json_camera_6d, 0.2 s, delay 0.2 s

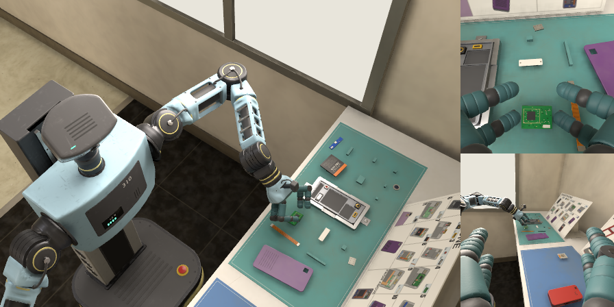R -279 401 950, 79 -47 39, 61 58 -54, 112, tips 19 -66 131, 19 66 131, -19 66 131, -19 -66 131. L 201 177 1385, 60 76 25, -66 65 -39, 36, tips 19 27 111, 19 -26 111, -19 -26 111, -19 26 111. Base. Camera 1290, -3 -57 -82
{"right": {"position": [-0.279, 0.401, 0.950], "rotation": [-0.031, -0.665, -0.746, 0.611, 0.578, -0.540], "gripper": 0.112, "thumb": [0.019, -0.066, 0.131], "index": [0.019, 0.066, 0.131], "middle": [-0.019, 0.066, 0.131], "ring": [-0.019, -0.066, 0.131]}, "left": {"position": [0.201, 0.177, 1.385], "rotation": [0.457, -0.076, -0.886, -0.655, 0.645, -0.393], "gripper": 0.036, "thumb": [0.019, 0.027, 0.111], "index": [0.019, -0.026, 0.111], "middle": [-0.019, -0.026, 0.111], "ring": [-0.019, 0.026, 0.111]}, "base": [0.000, 0.000, 0.000]}

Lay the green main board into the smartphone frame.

{"right": {"position": [-0.280, 0.401, 0.950], "rotation": [-0.031, -0.666, -0.746, 0.611, 0.577, -0.541], "gripper": 0.112, "thumb": [0.019, -0.066, 0.131], "index": [0.019, 0.066, 0.131], "middle": [-0.019, 0.066, 0.131], "ring": [-0.019, -0.066, 0.131]}, "left": {"position": [0.202, 0.185, 1.397], "rotation": [0.454, -0.071, -0.888, -0.662, 0.641, -0.389], "gripper": 0.036, "thumb": [0.019, 0.027, 0.111], "index": [0.019, -0.026, 0.111], "middle": [-0.019, -0.026, 0.111], "ring": [-0.019, 0.027, 0.110]}, "base": [0.000, 0.000, 0.000]}
